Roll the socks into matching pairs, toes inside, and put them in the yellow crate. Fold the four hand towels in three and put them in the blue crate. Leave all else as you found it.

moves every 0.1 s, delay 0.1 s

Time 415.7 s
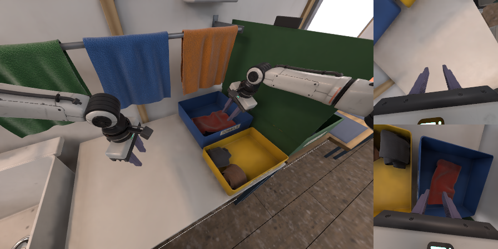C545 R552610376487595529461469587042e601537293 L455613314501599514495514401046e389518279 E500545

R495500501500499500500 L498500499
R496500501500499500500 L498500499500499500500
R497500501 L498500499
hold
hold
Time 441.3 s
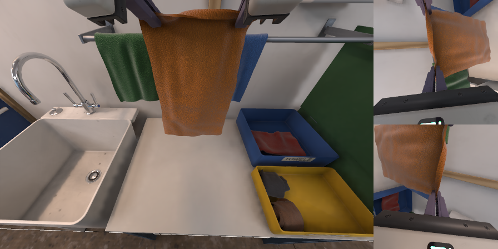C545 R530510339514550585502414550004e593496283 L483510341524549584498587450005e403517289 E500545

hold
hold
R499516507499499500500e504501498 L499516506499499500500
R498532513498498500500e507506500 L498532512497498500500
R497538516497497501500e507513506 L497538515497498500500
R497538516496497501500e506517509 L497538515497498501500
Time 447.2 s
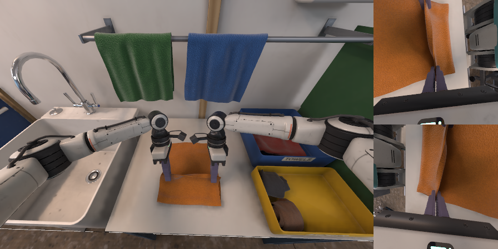C545 R529639303503591459502541591004e591557296 L481639305510591459497459409005e412572289 E500545

R501505505 L500505505
hold
hold
L499500500499500501500
L499500501
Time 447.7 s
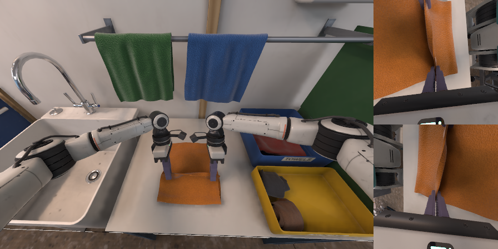C545 R529641305503591458502542591004e589558296 L481641306510590458498458409005e415573290 E500545

hold
R500500500500500500526 L499499500500500500525
hold
L500500500
hold
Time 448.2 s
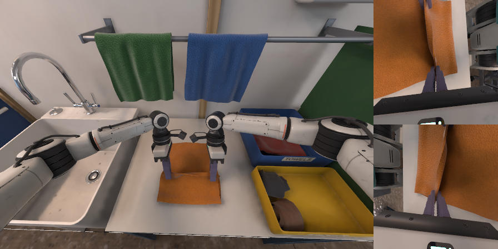C545 R529641305503591458502542591018e589558296 L481641307509590458498458409005e415572290 E500545

hold
hold
L500500500
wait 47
R500500501
R500498503 L500498502
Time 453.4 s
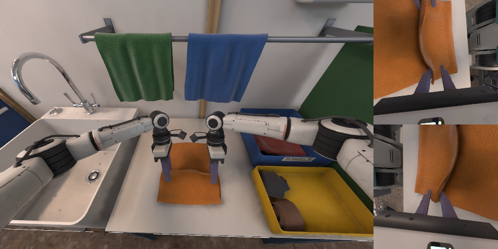C545 R529641305503591458502542591030e589558296 L481641307509590458498458409030e415572290 E500545

R500497505 L500497505
R500496506 L501496507
R500496506 L501496506
R500496506 L500496506
R500496506 L500496506
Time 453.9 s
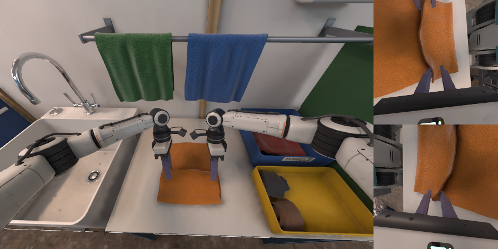C545 R529639308502591458502542591030e588557297 L481639309509590458498458409030e416571291 E500545

R501493505502500500500 L500492506502500500500
R501489505503500500500 L500489505504500501500
R500487505504501500500 L500487505504500501500
R500487505504501501500 L500487505503501501500
R500487505504500501500 L500487505503501502500
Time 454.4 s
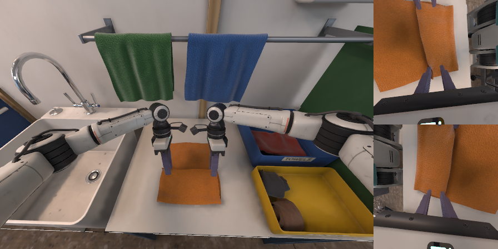C545 R529635310502592460502540592030e589555297 L481635312509592461498461408030e416569292 E500545

R500487505504500500500 L501487504504501502500
R500486500505500500500 L500486500506500501500e492490501
R500486494508500501500e514486496 L499486495508500501500
R500485492509500501500 L499485492509501501500
R500485492508500500500 L500485492509500501500
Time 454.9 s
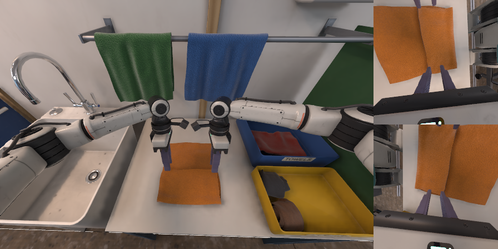C545 R529628312501595470502530595030e594549296 L481628313506595470498470405030e413564293 E500545

R500485493508500500500 L500486493509500501500
R500486493508500501500 L500487493508501501500
R500492495505500501500 L500491495
R500498499
hold
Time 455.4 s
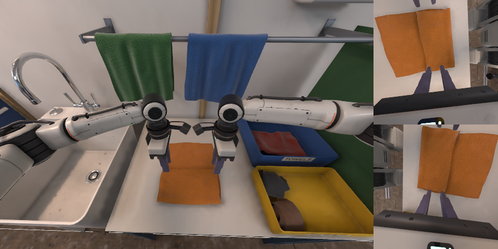C545 R529620308499599487502513599030e600544293 L481620309503599487497487401030e408561292 E500545

hold
L500500500500500500500
hold
R500504495502500499514 L499504495502500500515
R499509486505500499500 L498510486505500501500
R499513480507501500500 L497513479507500501500
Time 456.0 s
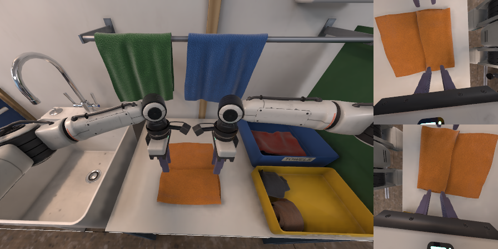C545 R529620307500599487502513599030e600544293 L481620308503599487497487401030e408561291 E500545

R499514479508500500500 L497513478508500501500
R499514479508500500500 L497514478508500501500
R498514479507500500500 L497514479508500501500
R499514479507500500500 L496514479507500501500
R499514479508500500500 L496515479507500501500
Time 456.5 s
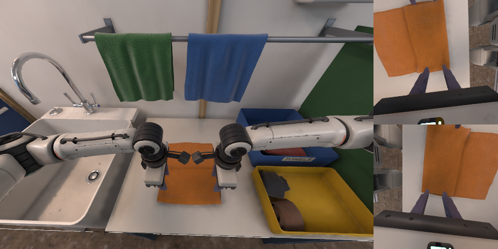C545 R528628295500600502502498600044e602548292 L479628296501600503498503400045e404566287 E500545

R499516481507500500500 L497516480507500500500
R499518485505500500500e493510502 L499517485505500500500
R500519488504500499500e492512502 L500519488504500500500
R500519489504500500500e494516499 L500520489504500500500
R500516491503500500500 L500516491503500500500
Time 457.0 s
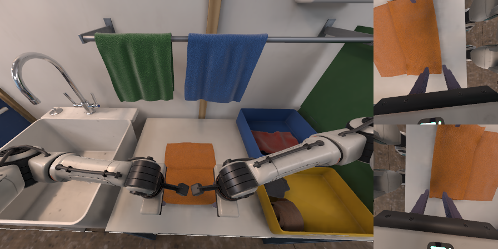C545 R528637286501599514502486599044e599555292 L478637287500599515498515401045e403572283 E500545

R500511495 L500511495
R499509499 L500509499
R500508500 L500508501500500500500
R500506500 L500506501
hold
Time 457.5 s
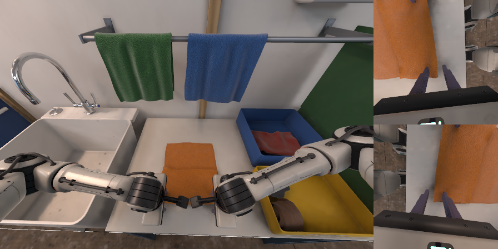C545 R528644283501599517502483599044e598560291 L478644284500598517498517402045e403576281 E500545

hold
hold
R500500501500500500496 L500500501500500500496
R500500502
R500500502500500500496 L500500502500500500496
R500500502500500500496 L500500502500500500496
